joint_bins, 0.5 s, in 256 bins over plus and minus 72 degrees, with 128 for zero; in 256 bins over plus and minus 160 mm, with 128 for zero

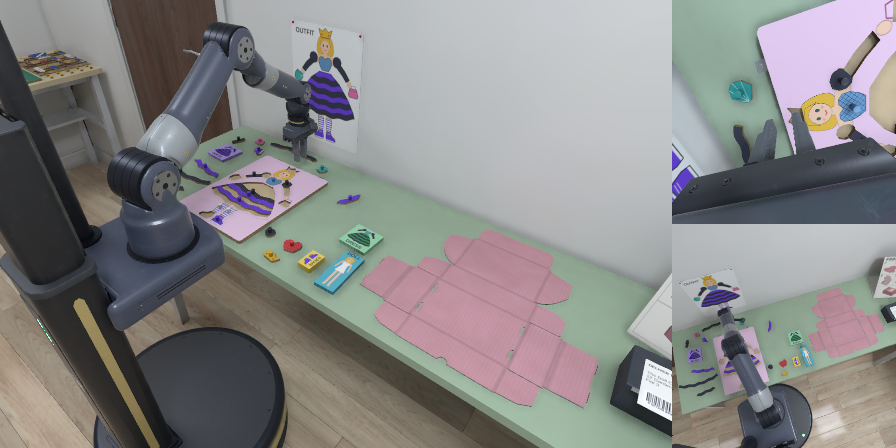R joints -9 62 58 -1 60 -83, 638 90 69, 0 -1 -100, -100 -3 0, 24. Torso joints 493. Base. Camera -288 -776 763, 63 48 -61, 62 -79 2

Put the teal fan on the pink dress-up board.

136 143 101 129 141 55 55 128 128 128 128
